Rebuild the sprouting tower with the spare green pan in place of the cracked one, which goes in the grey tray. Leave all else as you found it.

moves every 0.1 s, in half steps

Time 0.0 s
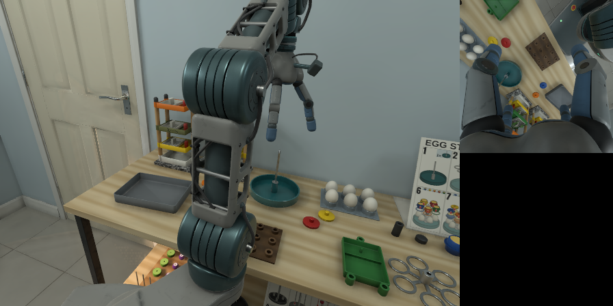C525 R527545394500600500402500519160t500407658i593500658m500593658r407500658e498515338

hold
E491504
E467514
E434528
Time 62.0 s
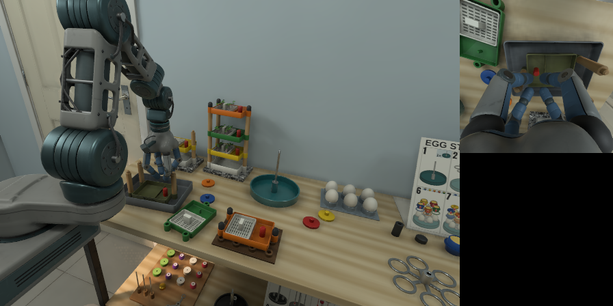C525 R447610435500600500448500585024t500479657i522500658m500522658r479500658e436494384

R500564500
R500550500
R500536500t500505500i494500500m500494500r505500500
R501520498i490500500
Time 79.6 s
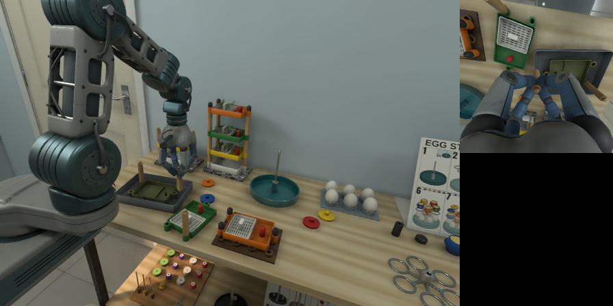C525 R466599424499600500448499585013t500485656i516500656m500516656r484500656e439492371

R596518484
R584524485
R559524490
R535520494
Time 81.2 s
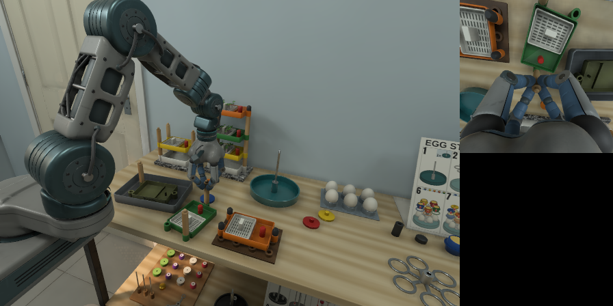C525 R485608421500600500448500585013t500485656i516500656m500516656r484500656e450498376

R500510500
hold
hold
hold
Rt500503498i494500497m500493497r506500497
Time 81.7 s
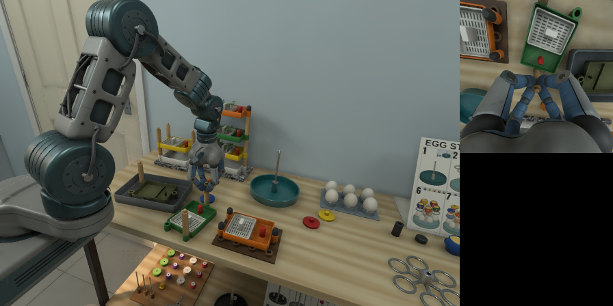C525 R485609421500600501448500585013t500485656i516500656m500516656r484500656e450498376

R500498500t500499500i501500500m500501500r499500500
Rt500498500i502500500m500502500r498500500
R500498500t500496500i504500500m500504500r496500500
R500490500t500496500i504500500m500504500r496500500
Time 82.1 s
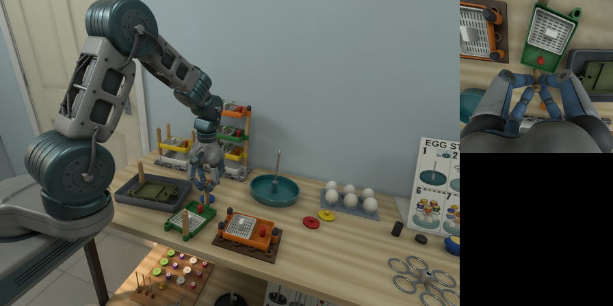C525 R485609421500600500448500585019t500481656i519500657m500520657r481500656e450498376

R500478500t500496500
R500466500t500497500i503500500r497500500
R497458501t500497501m500502501r498500501
R487460506i502500501r498500501
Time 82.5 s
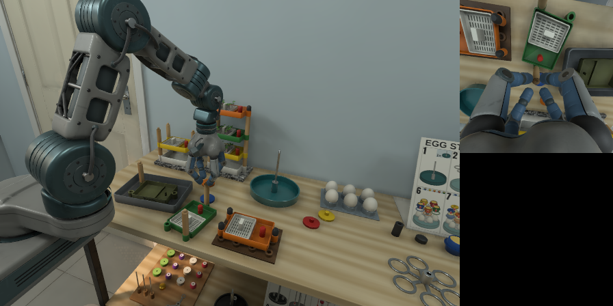C525 R485601421500600501448500585026t500477657i522500657m500522657r478500657e448496374

R471464515
R448470526m500501500
R428476534i501500500m500501500r499500500
R414482540
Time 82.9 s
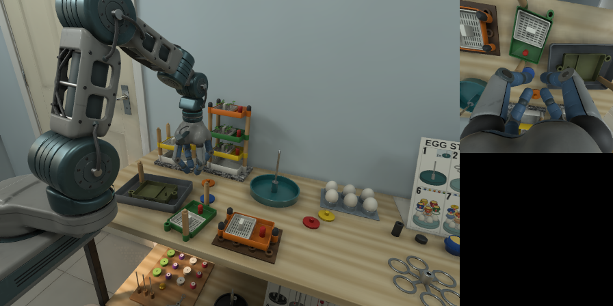C525 R473595427501600501448500585028t500476657i524500658m500524657r477500657e442493372

R408486543
R405490543
R404494545
R406498546
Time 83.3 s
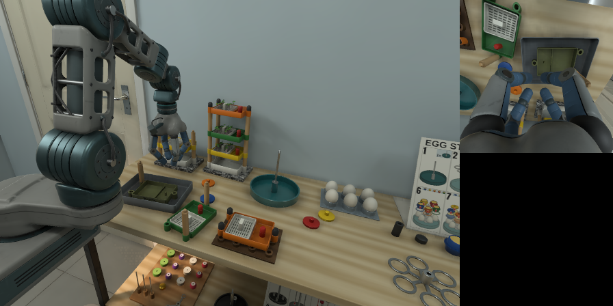C525 R452593436501600500448500585028t500476657i524500657m500524658r476500657e436491375

R407502544
R407504544
R407508544e483510537
R414514540
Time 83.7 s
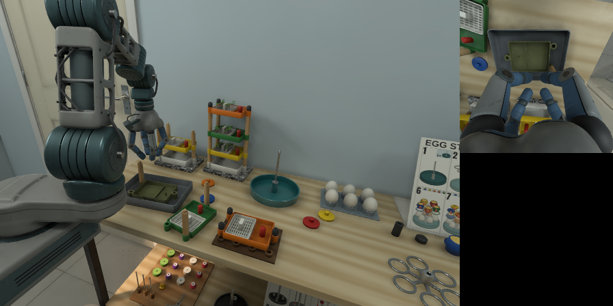C525 R432594446501600500448500585028t500476657i524500657m500524658r476500657e432492382

R428516530
R450518525
R470518516
R487510506
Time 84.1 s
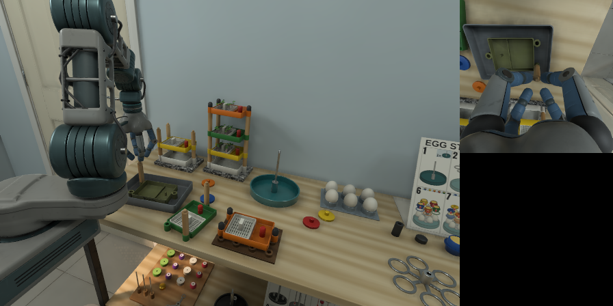C525 R422598450501600500448500585028t500476657i524500657m500524658r476500657e428494390

hold
R500500500
hold
R502502501
R502510501
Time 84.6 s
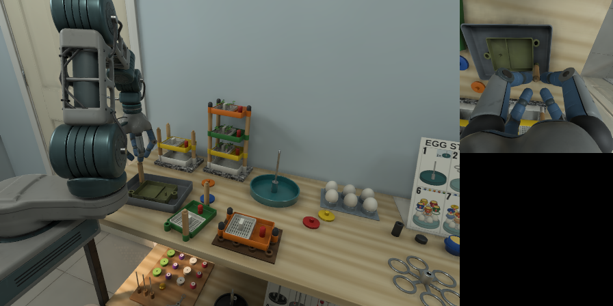C525 R422599450500600500448500585028t500476657i524500657m500524658r476500657e428494390

R503522499499500502500
R502530501
R503532499
R500528500
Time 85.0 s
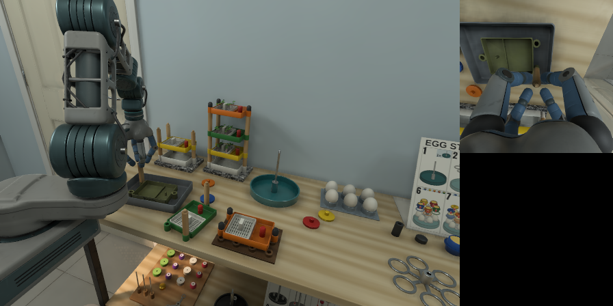C525 R422605450500600500448500585028t500476657i524500657m500524658r476500657e428495393

R500522500t500506500i494500500m500494500r506500500
R500514500t500512500i488500500m500488500r512500500
R500508500i488500500
Rt500503499i495500498m500495498r505500498
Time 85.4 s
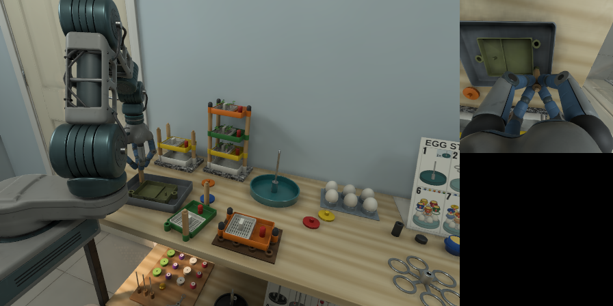C525 R422607450500600500448500585014t500484659i517500659m500517659r483500658e428496395

R500502500t500505496i491500494m500490494r508500495
Rt500509494i486500491m500484490r514500491
hold
R500498500m500486492r513500493
R500488500
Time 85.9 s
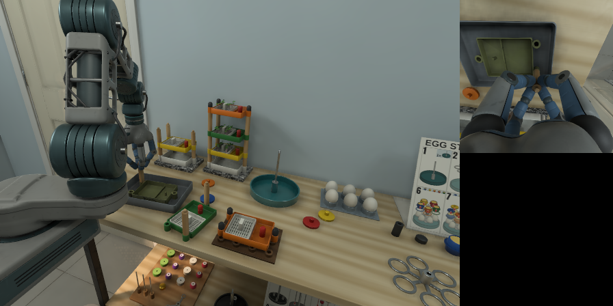C525 R422608450500600500448500585013t500485657i516500657m500516657r484500657e428496395

R501476498
R502468497
R505466492
R517468473
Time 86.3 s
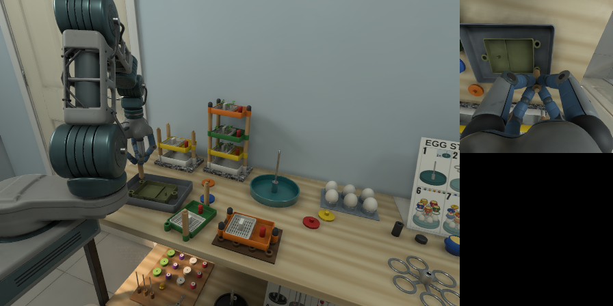C525 R423601450500600500448500585013t500485657i516500657m500516657r484500657e429494391

R533474450
R546480430
R555488416
R558494411
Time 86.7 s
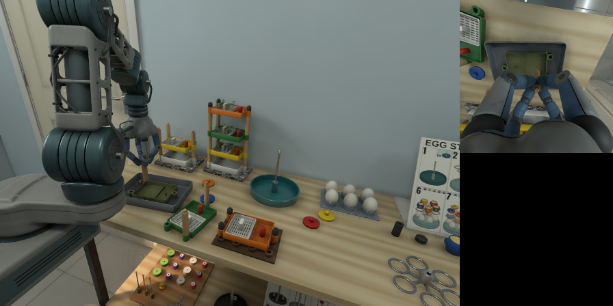C525 R432597436500600500448499585013t500485657i516500657m500516657r484500657e431491376

R559498409
R557504408498500499500
R557508408
R559510409
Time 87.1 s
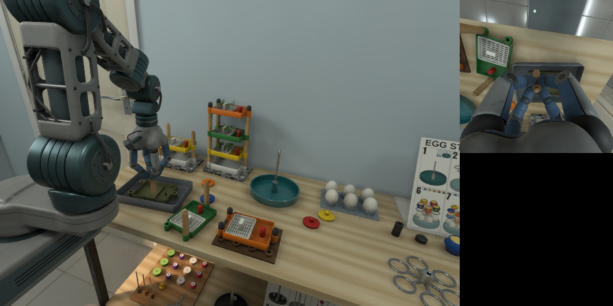C525 R445598416500600500448499585013t500485657i516500657m500516657r484500657e432489359

R558514411
R551520418
R543522430
R530522450e499506483
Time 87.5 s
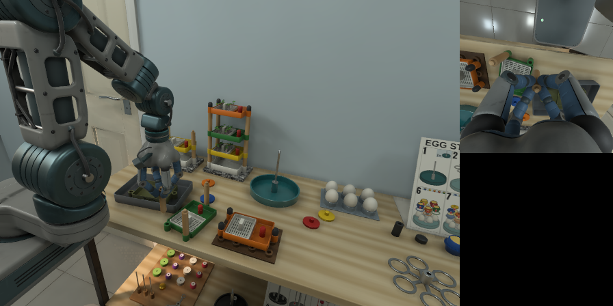C525 R456602398499600500448499585013t500485657i516500657m500516657r484500657e430489350

R519520472e503506492
R507510485e501504498
Re500500500
hold
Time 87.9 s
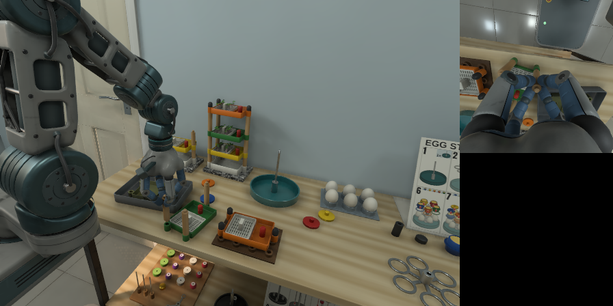C525 R458604394500600500448500585013t500485657i516500657m500516657r484500657e430490349

R500500500
hold
R501506503
R499510502
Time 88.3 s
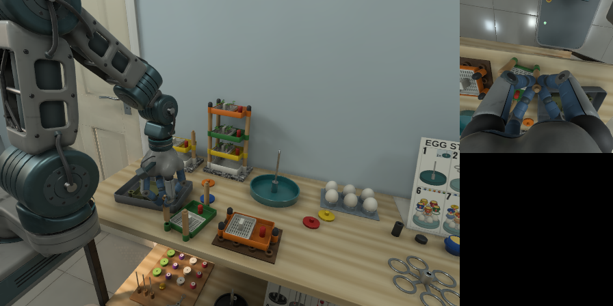C525 R458605394500600500448500585013t500485657i516500657m500516657r484500657e431490350

R499510502
R500510500
R500510500
R500510500
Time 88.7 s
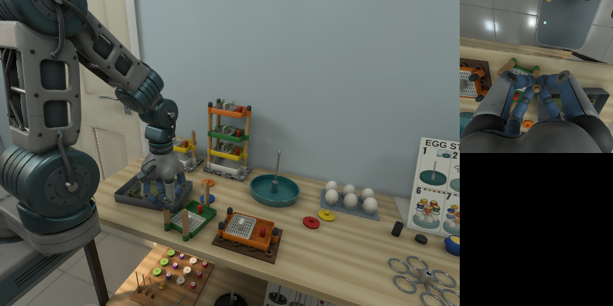C525 R458607394500600500448500585013t500485657i516500657m500516657r484500657e432490351

R500510500
R500510500
hold
hold
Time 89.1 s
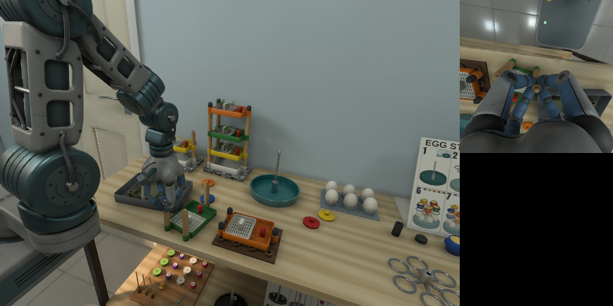C525 R458609394500600500448500585013t500485657i516500657m500516657r484500657e433491353

Rt500506497i490500495m500489495r509500496
R500498500t500502499i497500498m500496498r503500498
Rt500499500i501500500m500501500r499500500
R500498500t500497500i503500500m500503500r497500500
R500490500t500495500i505500500m500505500r495500500
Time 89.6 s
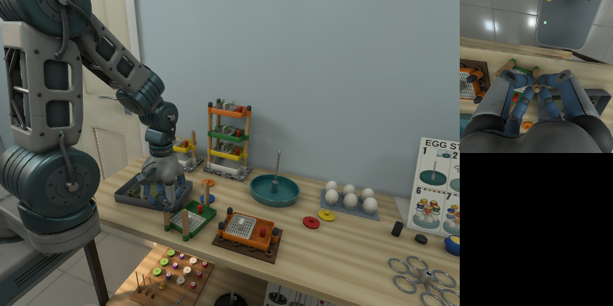C525 R458608394500600500448500585017t500482657i519500657m500519657r482500657e432491352

R500480500t500493500i507500500m500506500r493500500
R500470500i505500500r495500500
R500462500t500494500i506500500m500505500r494500500
R505464503500502500500t500484500i516500500m500516500r484500500
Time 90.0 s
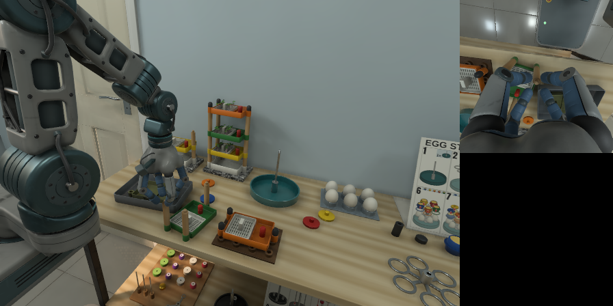C525 R458601394500600500448500585031t500475657i525500657m500525657r475500657e430490348

R513470509500506500500t500494500i506500500m500506500r493500500
R523478515500512500500t500486500i515500500m500515500r485500500
R534482522500520500500t500495500i506500500m500506500r494500500
R545488529500524500500t500484500i517500500m500517500r483500500e525510528
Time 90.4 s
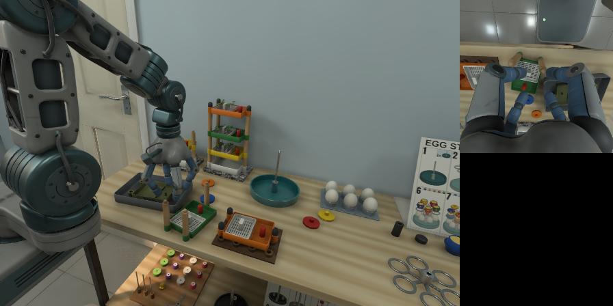C525 R464596398500600500458500591059t500461657i539500657m500539658r461500657e430490348

R554494535500526500500t500495500i505500500m500505500r495500500e530514534
R548502529500526500500t500486500i514500500m500515500r485500500
R540508526500522500500t500479500i522500500m500522500r478500500
R527512517501516498500t500468500i533500500m500533500r467500500
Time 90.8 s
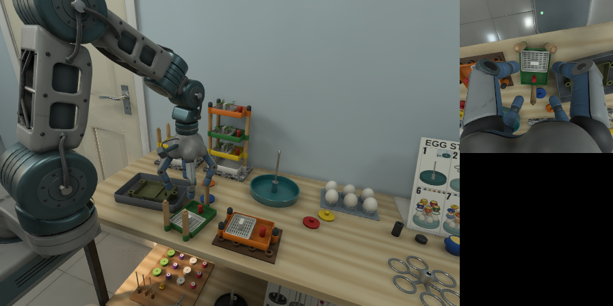C525 R474597404499600500474500597098t500441658i558500658m500558658r442500658e437492356

R518514509501510498500t500463500i538500500m500538500r462500500
R508508505t500475500r473500500
Rt500486499i516500499r484500499
R500500500i506500499m500506499r494500499
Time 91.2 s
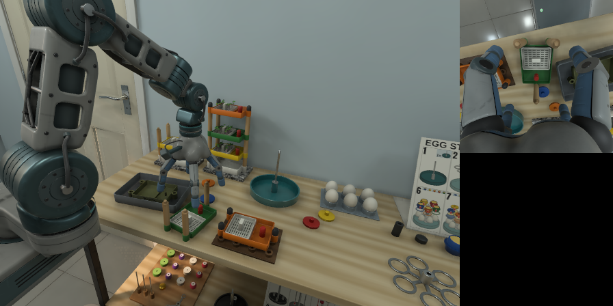C525 R476599405500600500477500597160t500409658i590500658m500590658r410500658e439493358

hold
R500504500
R500518500
R500534500t500501500i499500500m500499500r501500500
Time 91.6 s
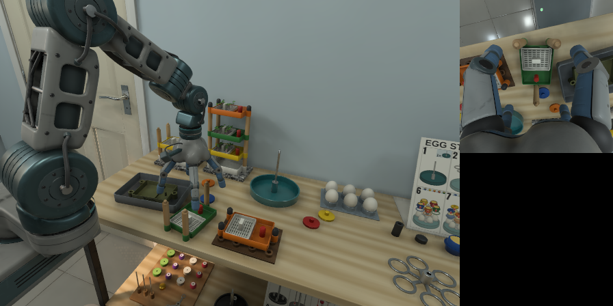C525 R476602405500600500477500597160t500409657i591500658m500591658r409500657e439494359

R500548500t500504501i494500502m500495502r506500502
R498556499t500502500i498500500m500498500r502500500
R498560499t500504501i494500502m500494502r507500502
R501560498t500499500i501500499m500500499r499500499
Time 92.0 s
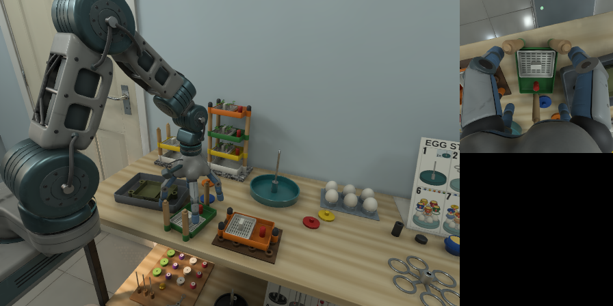C525 R476614405500600500477500597155t500412658i587500659m500587659r414500659e444496365

R501558498m500501499
R500556500e521526526
R499544502e516524520
R500532500t500505500i495500500m500496500r505500500
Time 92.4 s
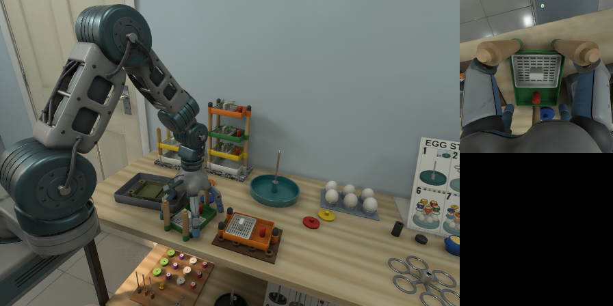C525 R476625405500600500477500597159t500411658i588500658m500589658r412500658e449502371

R500518500t500511500i488500500m500489500r512500500
R500510500t500511500r512500500
Rt500510499i502500499m500490499r509500499
Rt500503501i492500502m500494502r508500502
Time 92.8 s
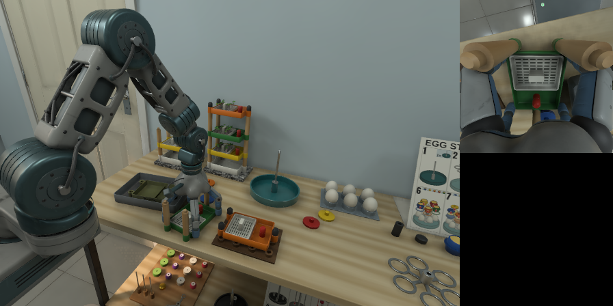C525 R476627405500600500477500597143t500420657i584500657m500582657r419500657e450503372

Rt500509503i481500504m500483504r517500504
Rt500514504i469500504m500473505r526500504
R500500500i472500503
R500494500m500475503
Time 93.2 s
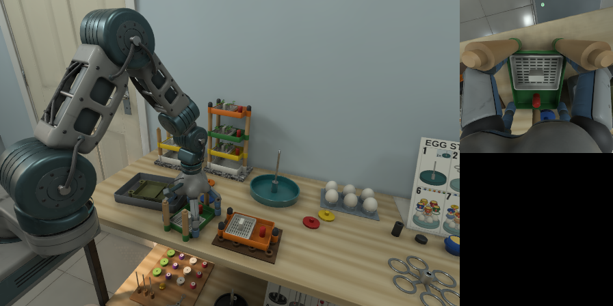C525 R476626405500600500477500597141t500421659i581500658m500581659r420500658e450503372

R500484500
R500472500t500513502
R500466500500502500500
R499466502
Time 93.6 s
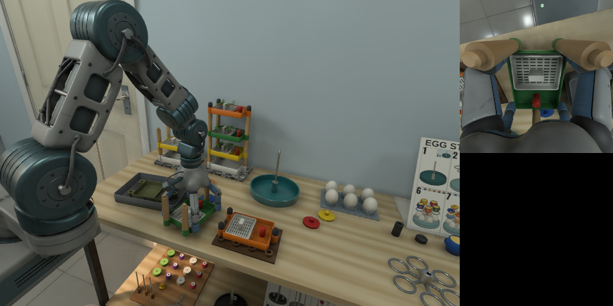C525 R476621405500600500478500598141t500421659i581500658m500581659r420500658e447500369

R497466508498502499500
R494464517498506499500
R491464525500510500500
R489464531500512500500
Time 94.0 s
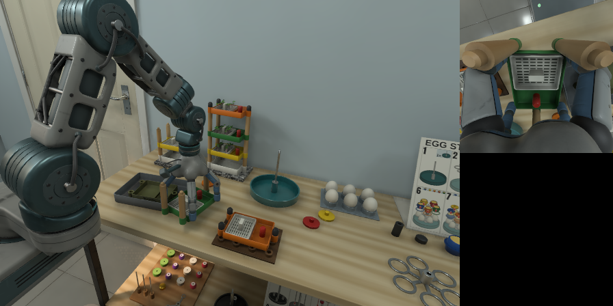C525 R474613409501600500484500599141t500421659i581500658m500581659r420500658e444497367

R489466536500514500500
R488468540500516500500
R487470539501518503500
R487472539501520503500
